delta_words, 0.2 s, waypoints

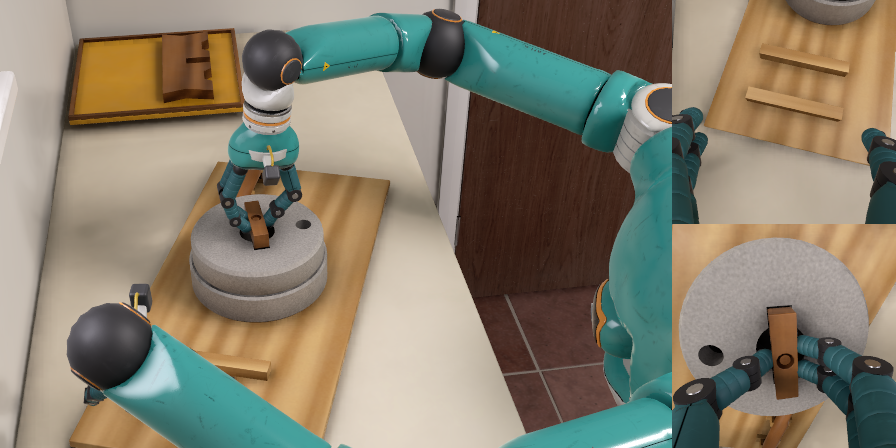R -107 759 1010, -13 99 -1, -96 -13 -23, 15, tips 0 -16 145, 12 16 146, -12 16 146. L -190 753 698, 0 82 57, 100 1 -1, 126, tips 0 75 145, 12 -75 147, -12 -74 147. Base. Camera 878, 0 61 79, 100 0 0

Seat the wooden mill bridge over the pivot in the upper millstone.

R down 1 close 14t500510497i500491497m500493497 L right 0 tipaway 1t500500500i500500500m500501500 B500500500
